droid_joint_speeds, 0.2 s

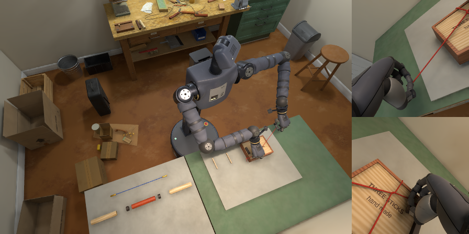R joints 62 3 -84 88 26 -87 81, 523 106 904, 0 1 -100, 100 3 0, 0, tips 17 44 107, 19 55 109, 7 45 63, -10 43 56, -22 42 51. L joints 28 87 -55 123 42 -42 53, 439 371 913, 0 -1 -100, -100 5 0, 0, tips 18 -41 107, 19 -51 108, 7 -45 63, -10 -43 56, -22 -42 51. Torso joints 744. Base. Camera 647 -580 2170, -44 23 -87, 47 88 0

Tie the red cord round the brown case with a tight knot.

[0.00, 0.00, 0.00, 0.00, 0.00, 0.00, 0.00, 1.00, 0.000, 0.000, 0.000, 0.000, 0.000, 0.000, 0.000, 0.000, 0.000, 0.000, 0.000, 0.000, 0.000, 0.000, 0.000, 0.00, 0.00, 0.00, 0.00, 0.00, 0.00, 0.00, 1.00, 0.000, 0.000, 0.000, 0.000, 0.000, 0.000, 0.000, 0.000, 0.000, 0.000, 0.000, 0.000, 0.000, 0.000, 0.000, 0.000, 0.000, 0.000, 0.00]
